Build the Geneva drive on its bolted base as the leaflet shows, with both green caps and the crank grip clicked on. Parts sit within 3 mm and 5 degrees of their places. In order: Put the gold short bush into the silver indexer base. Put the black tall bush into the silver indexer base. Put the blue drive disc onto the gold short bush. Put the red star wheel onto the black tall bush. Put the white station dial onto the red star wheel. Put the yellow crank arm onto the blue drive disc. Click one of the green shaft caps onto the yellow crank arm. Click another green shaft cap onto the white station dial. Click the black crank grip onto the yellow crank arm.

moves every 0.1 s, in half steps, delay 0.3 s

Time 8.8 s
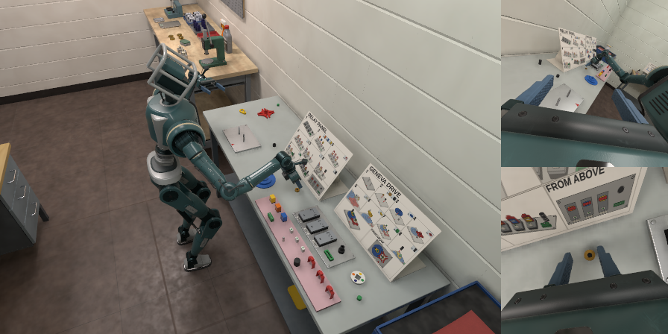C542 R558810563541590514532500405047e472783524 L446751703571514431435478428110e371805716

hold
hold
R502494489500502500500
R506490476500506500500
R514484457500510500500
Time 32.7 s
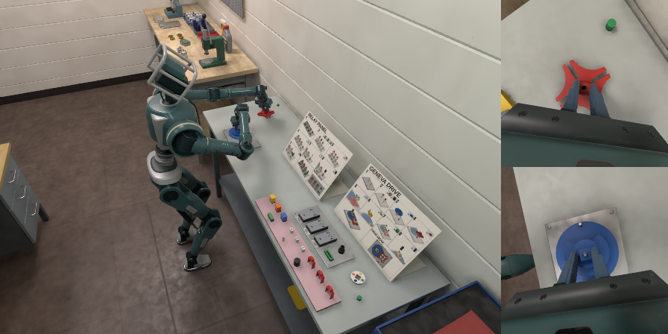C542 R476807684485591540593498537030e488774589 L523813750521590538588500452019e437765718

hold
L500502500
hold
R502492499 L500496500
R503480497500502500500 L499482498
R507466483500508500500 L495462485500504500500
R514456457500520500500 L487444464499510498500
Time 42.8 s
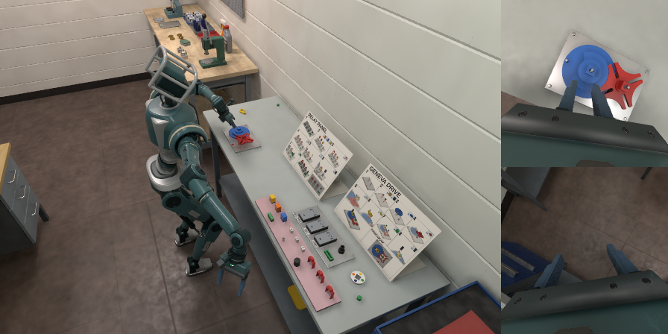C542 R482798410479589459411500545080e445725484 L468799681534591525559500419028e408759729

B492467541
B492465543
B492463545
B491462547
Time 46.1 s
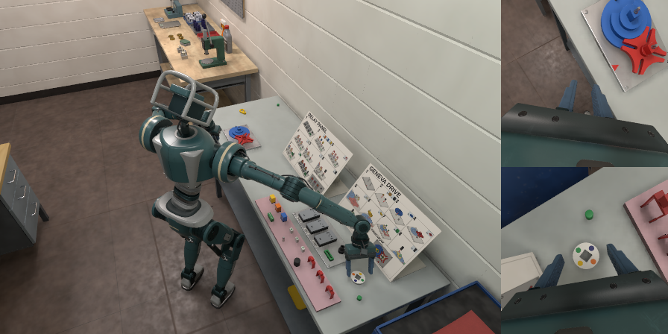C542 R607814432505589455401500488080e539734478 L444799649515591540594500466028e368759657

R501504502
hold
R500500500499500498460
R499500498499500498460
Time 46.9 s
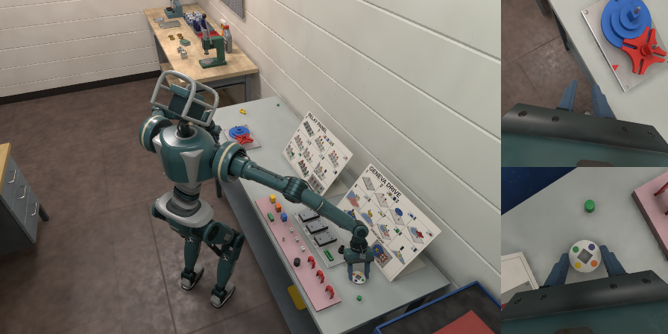C542 R607819432506589454401501488057e541736479 L444799649515591540594500466028e368759657

hold
hold
hold
hold
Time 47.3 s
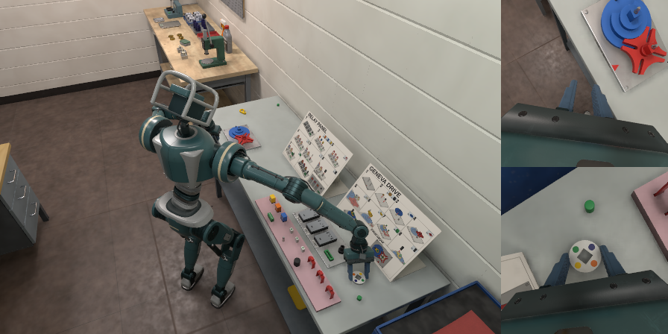C542 R607819432505589455401500488057e541736479 L444799649515591540594500466028e368759657

hold
R498486501 L491500505500496500500
R497470503 L479498512500492500500
R493444509500494500500 L459496521500486500500
R491426522500488500500 L443494531500480500500
R486426543500476500500e451432464 L427492541500476500500
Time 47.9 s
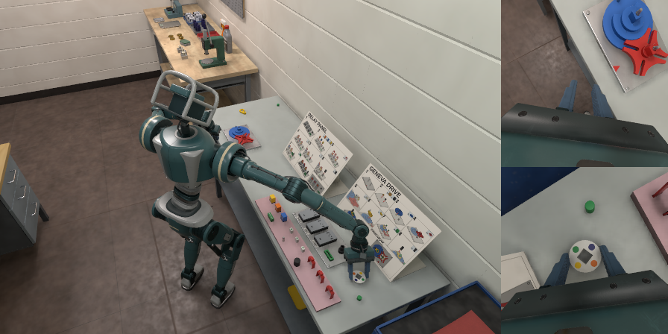C542 R607816433505589455401500488057e540734478 L442799650513591540595500469028e366759656

R482440562500466500500e446434466 L417492547500472500500
R481460571502464499500 L414492545500470500500
R479478573501462502500 L416492545500468500500
R479490573501462502500 L426496541501472502500
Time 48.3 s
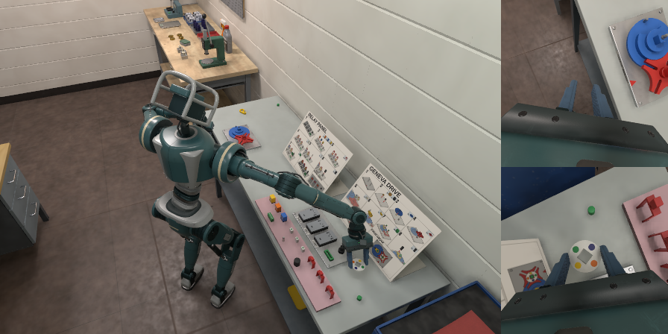C542 R605801442514589456404500471057e529720471 L427797659506591542599500486028e351756653

R479494573500462500500 L436500535501476502500
R477494574502462499500 L456504524500484500500
R477492574503462501500 L475508513500492500500
R477492574501462502500 L489506506
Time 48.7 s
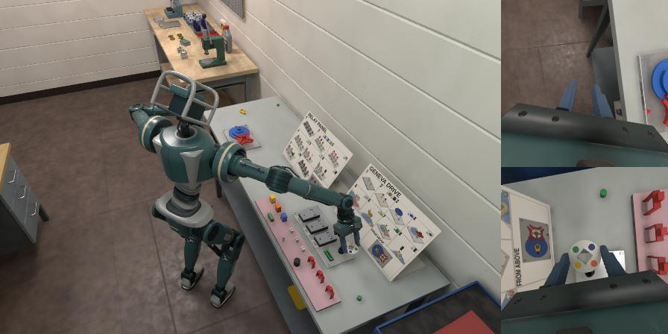C542 R600797458526589461417500445057e522711468 L410796668497591542600500507028e337753646

R479492573500462500500e480488492
R477492574500462500500e480490490
R477492574500462500500
R478492576500462500500
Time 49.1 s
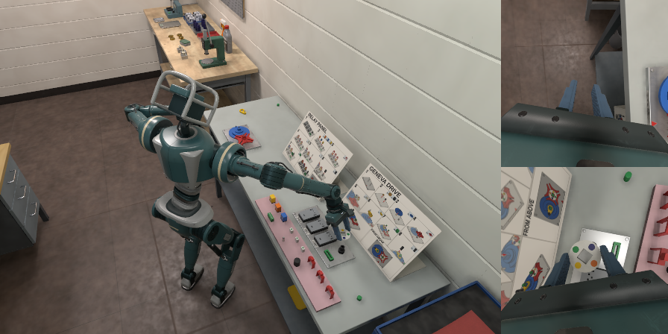C542 R595795474535589470436500423057e517706467 L407797670496591542599500511028e334752645

R478492576502462499500
R476492575500462500500
R476490575500462500500
R476492575501462502500
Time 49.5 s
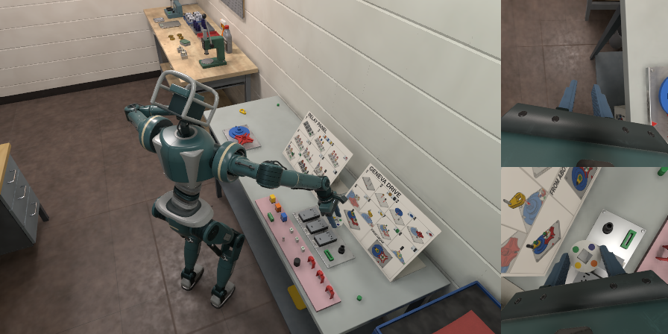C542 R590793493543589484464500407057e514704466 L407797670496591542599500511028e334752645

R476492576501462502500
R474492577500462500500
R474492575502462499500
R472492576502462499500
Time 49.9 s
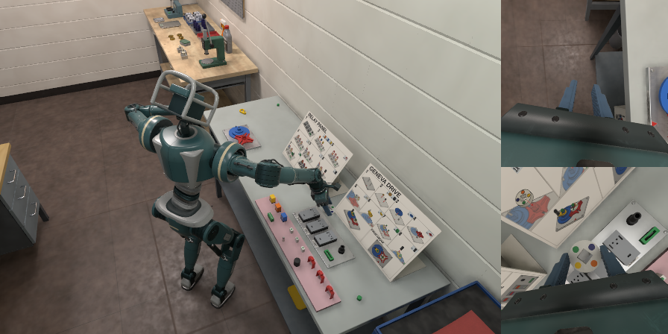C542 R585791507545589495489500401057e513703467 L407797670496591542599500511028e334752645

R472492576500462500500
R471492574500462500500
R469492575500462500500
R467492575500462500500
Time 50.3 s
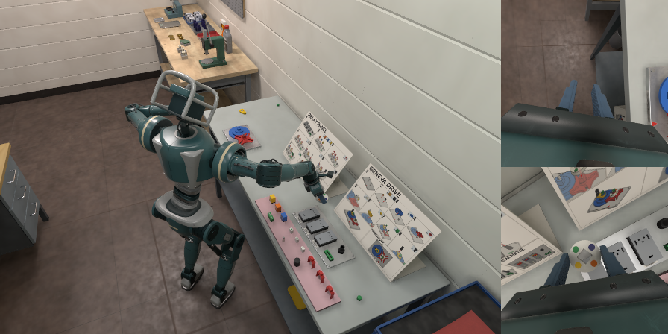C542 R579789524545589508518500402057e515704467 L407797670496591542599500511028e334752645

R466494576500462500500
R466494576500462500500
R466494576502462499500
R463494575503462501500
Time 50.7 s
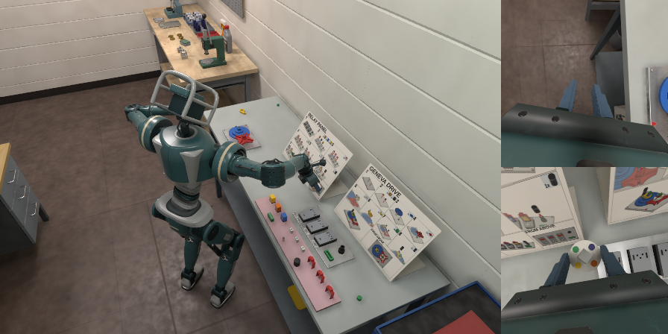C542 R572788541541589521546499411057e519706469 L407797670496591542599500511028e334752645

R460494574501462502500
R459494576500462500500
R459494574500462500500
R459494574500460500500
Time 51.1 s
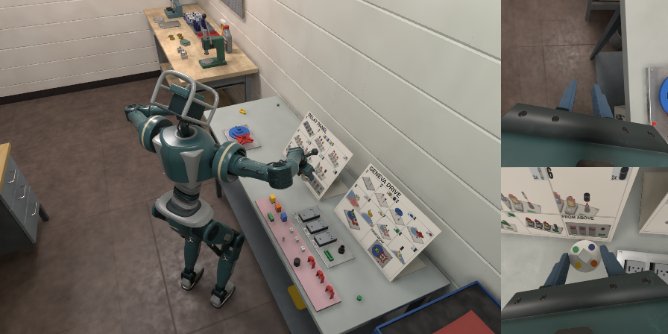C542 R564786557533589532569500428057e526711472 L407797670496591542599500511028e334752645

R457494575500462500500
R454496574500462500500
R455496571502462499500
R453496572502462499500
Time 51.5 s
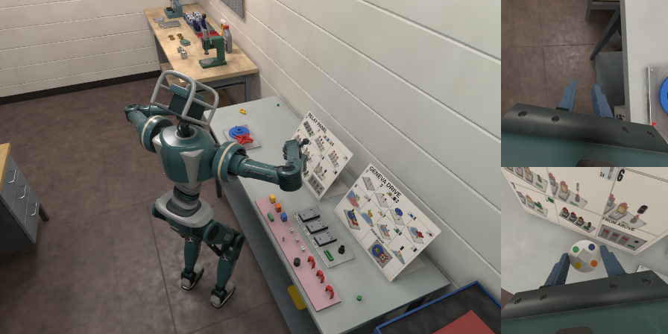C542 R555785574522589540588500452057e537720478 L407797670496591542599500511028e334752645

R452496572500462500500
R450498573500462500500
R448498574500462500500e527606594
R446496575500462500500
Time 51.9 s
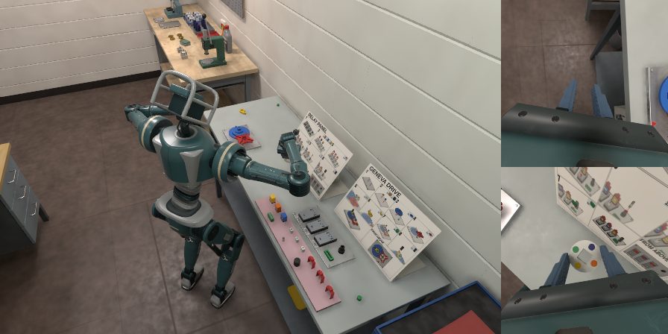C542 R543784591508589545598500483057e548741490 L407797670496591542599500511028e334752645

R445496573500462500500
R443498571500462500500
R442498570502462499500
R442498570502462499500
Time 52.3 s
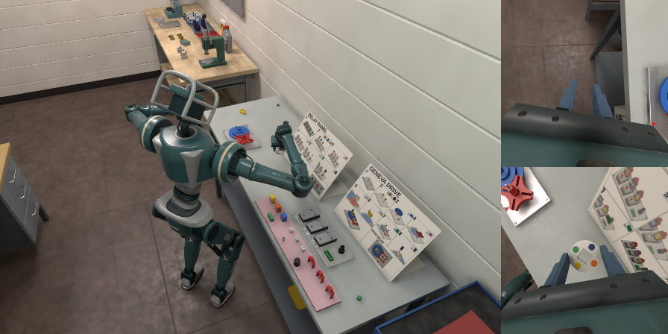C542 R533784606496589545600500508057e552761512 L407797670496591542599500511028e334752645

R440498570500462500500
R440498570500462500500
R441500568500464500500
R439500568502464499500
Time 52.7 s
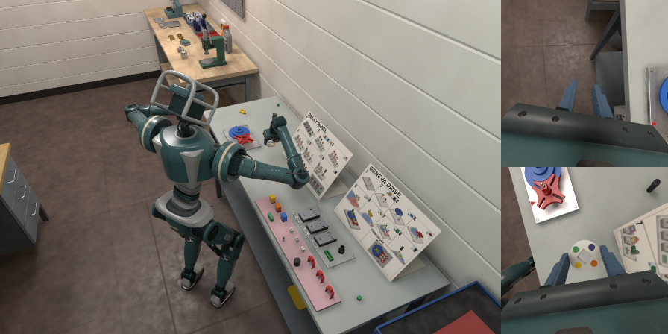C542 R520783621483589542593500537057e550768534 L407797670496591542599500511028e335752645

R441498568502462499500
R441498568500462500500
R442498570500462500500
R442498570502462499500
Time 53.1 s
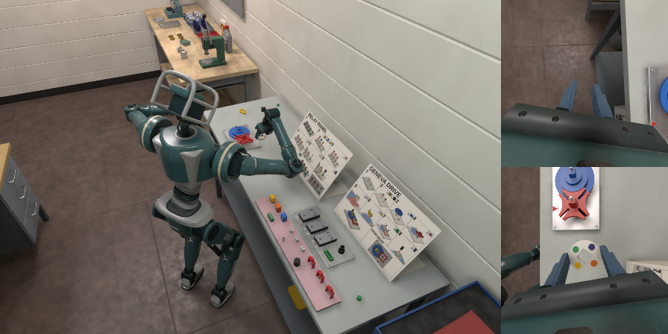C542 R507783636472589536579500562057e545768554 L407797670496591542599500511028e335752645

R443500567502464499500
R443506567502464499500
R448510563502466499500
R467508539500478500500
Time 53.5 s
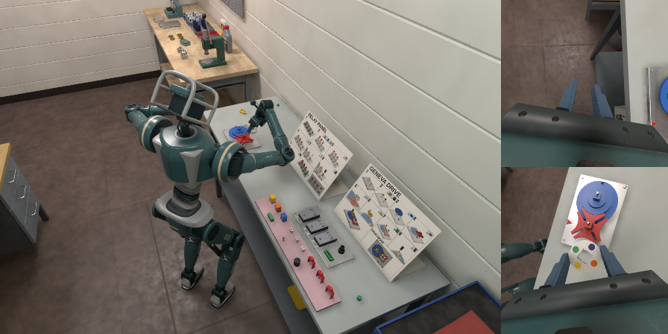C542 R495783652463589526557500582057e535765572 L407797670495591542599500511028e335752645

R489502512
hold
hold
hold
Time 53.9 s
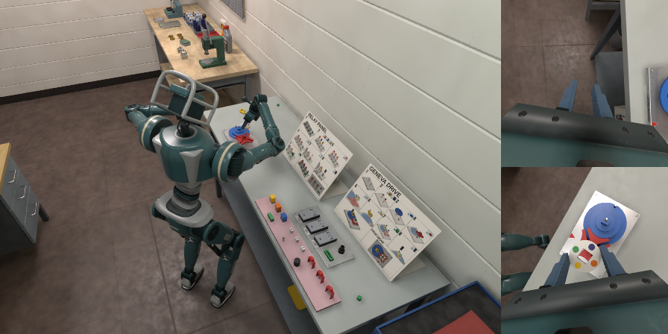C542 R487785660459589519542500591057e527761582 L407797670496591542599500511028e335752645

hold
R485528518500490500500
R472554535500482500500
R476552528500486500500
R491536510502494499500
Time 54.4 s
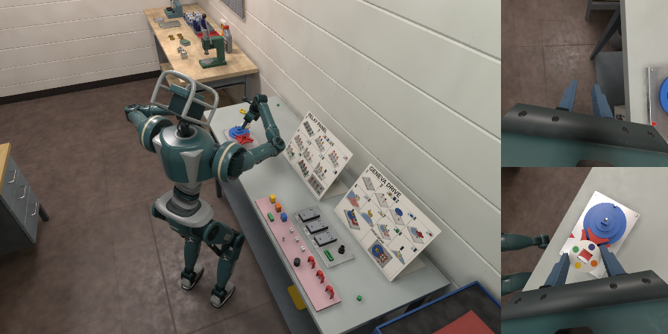C542 R487785661459589519542500591057e525762583 L407797670496591542599500511028e334752645

R500522500
R503514501500500500500
R501508502
R498506501
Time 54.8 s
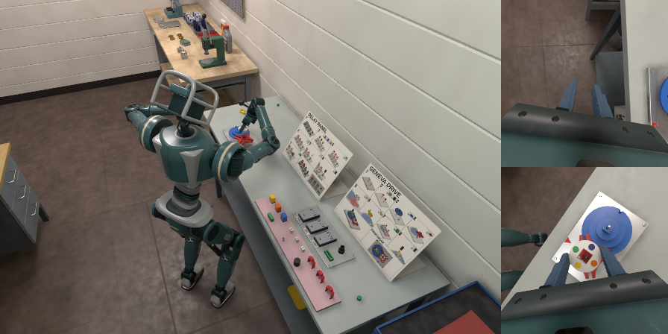C542 R483795665457589515533500594057e521764585 L407797670496591542599500511028e334752645

hold
hold
hold
R501508497
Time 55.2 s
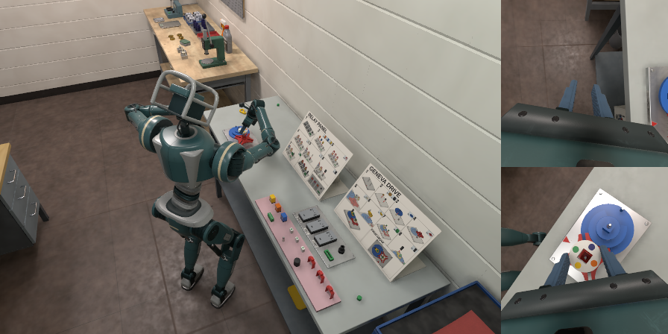C542 R483797665457589515533500594057e521764585 L407797670496591542599500511028e334752645

R503516497498500501500
R505522496
R505522496498500501500
R503520497498500501500
R501516497
